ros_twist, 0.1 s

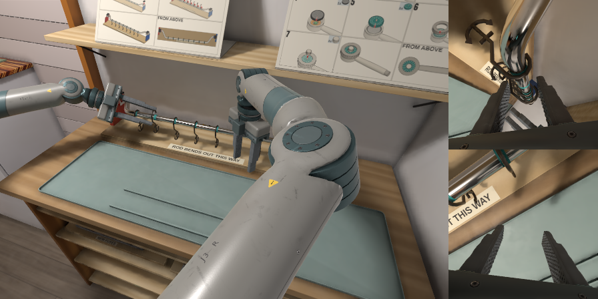R 755 -159 99, 0 0 -100, -50 -87 0, 64. L 785 230 132, 51 -76 -40, 72 12 68, 45. Base. Camera 213 -340 599, 71 33 -63, 45 -89 3

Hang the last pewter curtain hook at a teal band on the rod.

right_twist: {linear: {x: 0.000, y: 0.000, z: 0.000}, angular: {x: 0.00, y: 0.00, z: 0.00}}
right_gripper: {position: 0.064}
left_twist: {linear: {x: 0.020, y: 0.002, z: -0.046}, angular: {x: 0.00, y: 0.00, z: 0.00}}
left_gripper: {position: 0.035}
cmd_vel: {linear: {x: 0.000, y: 0.000}, angular: {z: 0.00}}
